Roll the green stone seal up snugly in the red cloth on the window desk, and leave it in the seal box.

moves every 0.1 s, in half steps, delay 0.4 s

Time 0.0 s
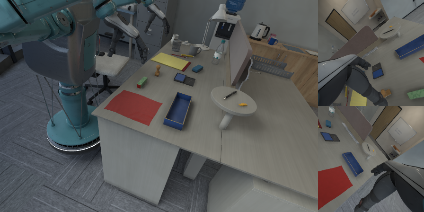C538 R481560390500600500600500497096t515488623i521606624m504606625e402540351 L508563493500600500400500503096t515512623i521394624m504394625e476529566

hold
B499498496
B497492484
B494483468
B492475454
B489470443
B487466435
B486464431
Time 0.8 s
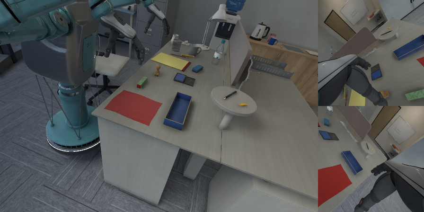C538 R477560385500600500600500494096t515488623i521606624m504606625e399540350 L507563488500600499400500506096t515512623i521394624m504394625e477529563

B486464430
B487466434
B489470442
B491476453
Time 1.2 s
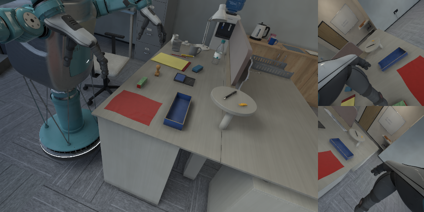C538 R452560355500600500597500476096t515488623i521606624m504606625e371540336 L499563451500600500403500523096t515512623i521394624m504394625e483529533

B494483467
B497491483
hold
hold
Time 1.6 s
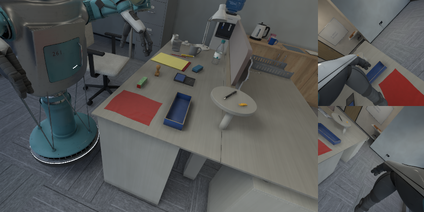C538 R419560329500600500591500458096t515488623i521606624m504606625e335540325 L483562414500600500409500542096t515512623i521394624m504394625e483529496

hold
hold
hold
R504526505500492500500t500505501i500495501m500494500e499518497 L504514516500498500500t500495501i500505501m500506500
